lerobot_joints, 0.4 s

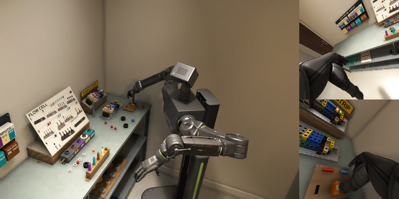R joints 76 116 -108 102 45 -40 78, 256 -670 82, 1 -1 -100, 47 -88 1, 34, tips 13 7 104, 13 71 106, 5 36 62, -8 34 55, -18 33 50. L joints 51 121 -40 118 109 -57 8, 361 465 351, 0 0 -100, -100 0 0, 81, tips 13 10 103, 18 -89 104, 3 -90 105, -11 -90 102, -24 -88 86. Torso joints 730. Base. Camera 589 1232 1193, -22 -84 -49, -97 21 8
{"right_j1.pos": 76.2, "right_j2.pos": 115.8, "right_j3.pos": -108.0, "right_j4.pos": 102.4, "right_j5.pos": 45.5, "right_j6.pos": -40.3, "right_j7.pos": 77.6, "right_grip.pos": 42, "right_thumb_x.pos": 12.8, "right_thumb_y.pos": 7.1, "right_thumb_z.pos": 104.4, "right_index_x.pos": 12.5, "right_index_y.pos": 71.2, "right_index_z.pos": 105.6, "right_middle_x.pos": 5.1, "right_middle_y.pos": 36.4, "right_middle_z.pos": 62.1, "right_ring_x.pos": -8.5, "right_ring_y.pos": 33.6, "right_ring_z.pos": 55.5, "right_little_x.pos": -17.6, "right_little_y.pos": 32.9, "right_little_z.pos": 49.8, "left_j1.pos": 51.5, "left_j2.pos": 120.8, "left_j3.pos": -40.3, "left_j4.pos": 117.9, "left_j5.pos": 109.1, "left_j6.pos": -57.5, "left_j7.pos": 7.5, "left_grip.pos": 100, "left_thumb_x.pos": 12.6, "left_thumb_y.pos": 10.3, "left_thumb_z.pos": 103.3, "left_index_x.pos": 17.8, "left_index_y.pos": -89.0, "left_index_z.pos": 104.3, "left_middle_x.pos": 3.3, "left_middle_y.pos": -89.5, "left_middle_z.pos": 105.3, "left_ring_x.pos": -10.6, "left_ring_y.pos": -90.1, "left_ring_z.pos": 102.1, "left_little_x.pos": -23.7, "left_little_y.pos": -87.9, "left_little_z.pos": 85.8, "t1.pos": 730.4, "forward.pos": 0.0, "left.pos": 0.0, "turn_left.pos": 0.0}

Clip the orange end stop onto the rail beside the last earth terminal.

{"right_j1.pos": 78.2, "right_j2.pos": 127.8, "right_j3.pos": -112.9, "right_j4.pos": 113.1, "right_j5.pos": 38.9, "right_j6.pos": -53.3, "right_j7.pos": 96.7, "right_grip.pos": 30, "right_thumb_x.pos": 12.9, "right_thumb_y.pos": 10.8, "right_thumb_z.pos": 104.4, "right_index_x.pos": 12.5, "right_index_y.pos": 68.0, "right_index_z.pos": 105.0, "right_middle_x.pos": 5.2, "right_middle_y.pos": 36.4, "right_middle_z.pos": 63.1, "right_ring_x.pos": -8.5, "right_ring_y.pos": 34.6, "right_ring_z.pos": 55.5, "right_little_x.pos": -18.2, "right_little_y.pos": 33.2, "right_little_z.pos": 49.0, "left_j1.pos": 51.5, "left_j2.pos": 120.7, "left_j3.pos": -40.3, "left_j4.pos": 117.9, "left_j5.pos": 109.1, "left_j6.pos": -57.5, "left_j7.pos": 7.5, "left_grip.pos": 100, "left_thumb_x.pos": 12.6, "left_thumb_y.pos": 10.3, "left_thumb_z.pos": 103.3, "left_index_x.pos": 17.8, "left_index_y.pos": -89.0, "left_index_z.pos": 104.3, "left_middle_x.pos": 3.3, "left_middle_y.pos": -89.5, "left_middle_z.pos": 105.3, "left_ring_x.pos": -10.6, "left_ring_y.pos": -90.1, "left_ring_z.pos": 102.1, "left_little_x.pos": -23.7, "left_little_y.pos": -87.9, "left_little_z.pos": 85.8, "t1.pos": 730.0, "forward.pos": 0.0, "left.pos": -0.1, "turn_left.pos": 0.0}
